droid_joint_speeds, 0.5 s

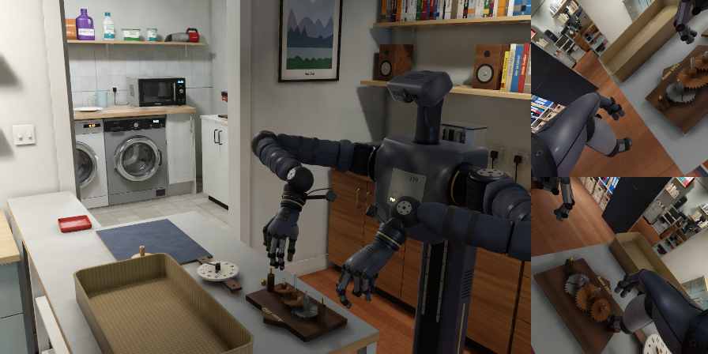R joints 100 36 -100 115 62 -63 64, 516 -49 130, 0 0 -100, 91 42 0, 41, tips 15 19 125, 24 75 125, 6 74 126, -10 40 66, -22 39 59. L joints 83 62 -81 127 57 -74 59, 494 202 130, 1 1 -100, -99 16 -1, 41, tips 16 -19 125, 24 -75 126, 7 -75 126, -10 -41 66, -21 -39 60. Torso joints 636. Base. Camera 1219 915 666, -54 -81 -25, -83 55 1

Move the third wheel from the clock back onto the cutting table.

[-0.10, 0.00, -0.04, 0.00, -0.13, 0.04, 0.05, 0.77, 0.000, 0.019, 0.000, 0.000, -0.019, 0.002, 0.000, -0.022, 0.000, 0.000, 0.000, 0.000, 0.000, 0.000, 0.000, 0.00, 0.00, 0.00, 0.00, 0.00, 0.00, 0.00, 0.57, 0.000, 0.000, 0.000, 0.000, 0.000, 0.000, 0.000, 0.000, 0.000, 0.000, 0.000, 0.000, 0.000, 0.000, 0.000, 0.000, 0.000, 0.000, 0.000]
